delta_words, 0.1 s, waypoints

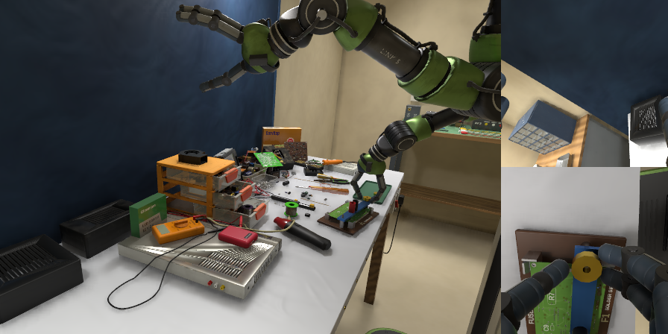R 416 415 1023, 0 100 0, 84 0 -54, 25, tips 0 -22 145, 12 20 147, -12 21 147. L -99 -20 628, -99 9 15, 15 83 53, 126, tips 0 75 145, 12 -74 147, -12 -74 147. Base. Camera 475, 1 30 95, 100 -3 0

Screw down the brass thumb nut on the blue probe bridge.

R right 1 tipaway 0 close 23t500510497i500490498m500491498 L right 0 B500500500
